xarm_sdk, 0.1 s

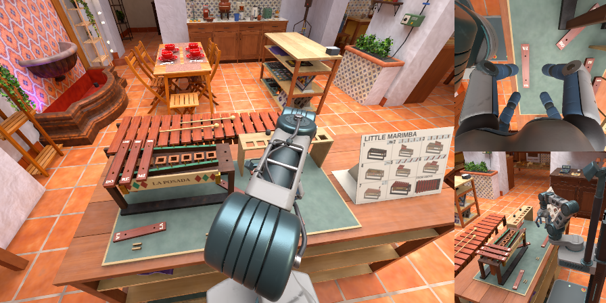R 354 -50 216, 0 1 -100, 70 -71 0, 68, tips 0 -44 158, 44 0 157, 0 43 157, -43 0 157. Base. Head -8 43. Camera 22 152 723, 73 -10 -68, -14 -99 0
arm.set_servo_cartesian([354.3, -49.6, 216.0, -179.8, -0.4, 44.5])
arm.set_gripper_position(360)
arm.move_thumb(0.0, -43.6, 157.5)
arm.move_index(43.6, 0.0, 157.3)
arm.move_middle(0.0, 43.3, 157.4)
arm.move_ring(-43.1, 0.0, 157.3)
base.move(0.0, 0.0, 0.0)
head.move(-7.9, 42.9)

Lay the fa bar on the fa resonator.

arm.set_servo_cartesian([342.2, -75.4, 172.1, -179.9, 0.1, 44.5])
arm.set_gripper_position(363)
arm.move_thumb(0.0, -44.2, 157.5)
arm.move_index(43.7, 0.0, 157.2)
arm.move_middle(0.0, 43.2, 157.2)
arm.move_ring(-43.2, 0.0, 157.2)
base.move(0.1, 0.0, 0.0)
